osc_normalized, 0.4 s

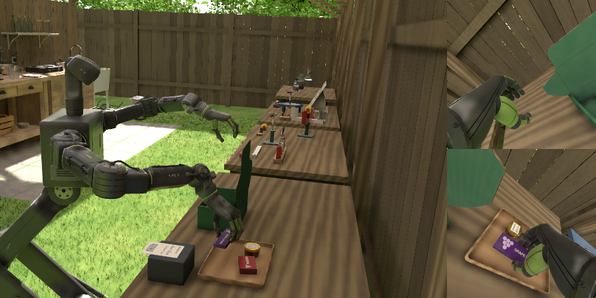R 577 -347 873, -1 0 -100, 93 -36 -1, 37, tips 15 21 124, 21 73 125, 4 72 125, -12 72 121, -27 70 109. L 618 177 1081, 40 -13 -91, -87 28 -42, 44, tips 15 -17 124, 21 -76 125, 4 -76 125, -12 -77 122, -27 -79 109. Base. Camera 432 -1677 1514, 9 96 -25, 100 -8 5

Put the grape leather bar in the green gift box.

[-0.152, 0.339, 0.334, 0.000, 0.000, 0.000, 0.54, 0.000, 0.000, 0.000, 0.000, 0.000, 0.000, 0.000, 0.000, 0.000, 0.000, 0.000, 0.000, 0.000, 0.000, 0.000, -0.002, -0.001, 0.001, 0.000, 0.000, 0.000, 0.08, 0.000, 0.000, 0.000, 0.000, 0.000, 0.000, 0.000, 0.000, 0.000, 0.000, 0.000, 0.000, 0.000, 0.000, 0.000, 0.000, 0.000, 0.000]
